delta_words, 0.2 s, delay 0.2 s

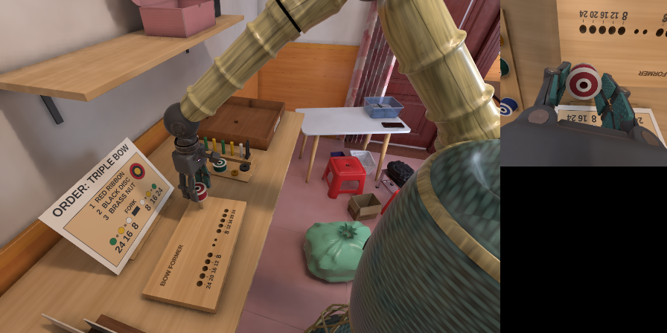R -170 524 543, 0 100 0, -44 1 -90, 53. Base. Camera 646, -1 63 78, 100 2 0

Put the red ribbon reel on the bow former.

R right 1 down 8 close 10 B500500500
